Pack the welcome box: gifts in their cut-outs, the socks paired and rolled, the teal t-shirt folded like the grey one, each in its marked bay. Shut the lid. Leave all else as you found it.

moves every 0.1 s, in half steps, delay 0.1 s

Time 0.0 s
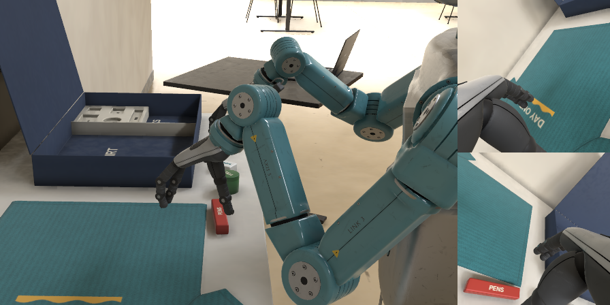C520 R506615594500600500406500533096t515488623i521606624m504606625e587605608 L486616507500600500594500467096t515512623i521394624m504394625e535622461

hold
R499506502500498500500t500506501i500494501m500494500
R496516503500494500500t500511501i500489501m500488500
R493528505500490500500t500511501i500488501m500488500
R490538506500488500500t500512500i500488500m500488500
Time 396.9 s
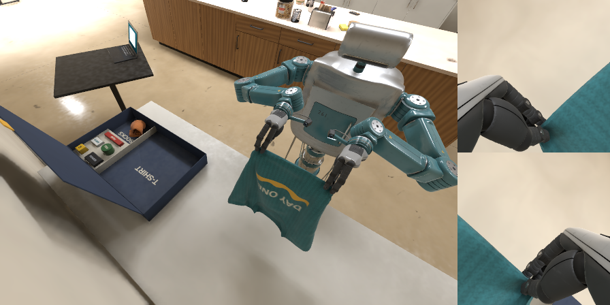C551 R522625352455567441459426447000t512537625i521550625m503552626e515639450 L565625319455567441541574553000t515465625i522452625m503451627e662638337

hold
hold
hold
hold
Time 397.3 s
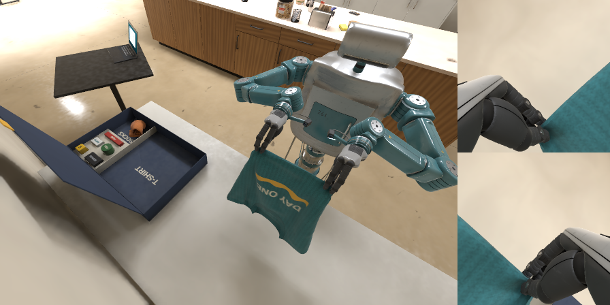C551 R522625352455567441459426447000t512537625i521550625m503552626e515639450 L565625319455567441541574553000t515465625i522452625m503451627e662638338

hold
hold
hold
hold
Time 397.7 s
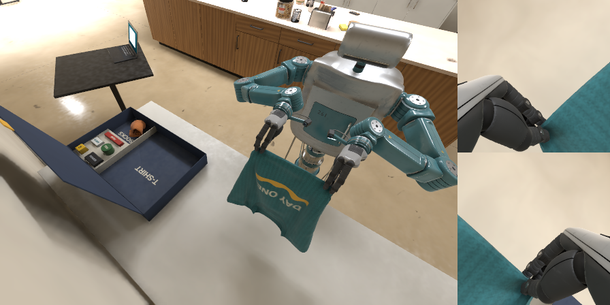C551 R522625352455567441459426447000t512537625i521550625m503552626e515639450 L565625319455567441541574553000t515465625i522452625m503451627e662638337

hold
hold
hold
hold
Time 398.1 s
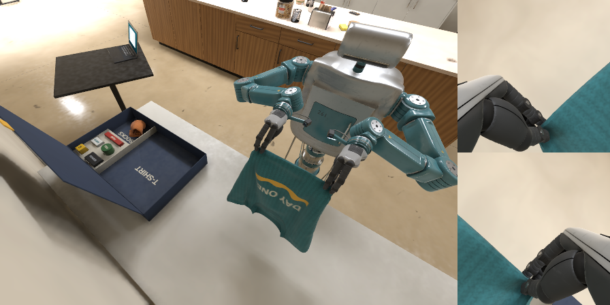C551 R522625352455567441459426447000t512537625i521550625m503552626e515639450 L565625319455567441541574553000t515465625i522452625m503451627e662638337

hold
hold
hold
hold
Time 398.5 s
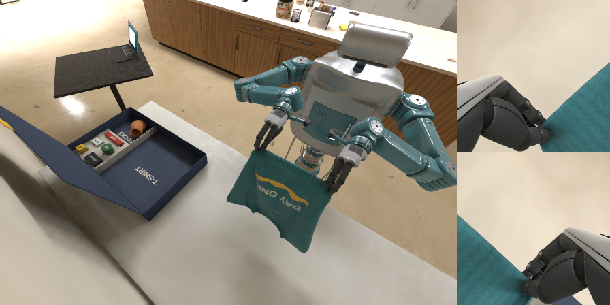C551 R522625352455567441459426447000t512537625i521550625m503552626e515639450 L565625319455567441541574553000t515465625i522452625m503451627e662638337

hold
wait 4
R493508493 L493508493
R485516482 L485516482
R475526471502500500500 L475526471502500500500
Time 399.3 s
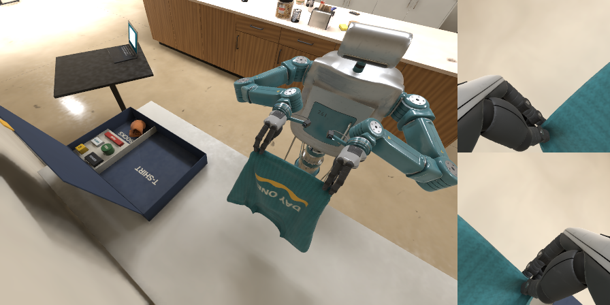C551 R521626351455567441459426447000t512537625i521550625m503552626e515639450 L564626318455567441541574553000t515465625i522452625m503451627e662638338

R470532464 L470532464
R468536462502500498500 L468536461502502498500
R468536462 L468536461
R468534462502500500500 L466536463
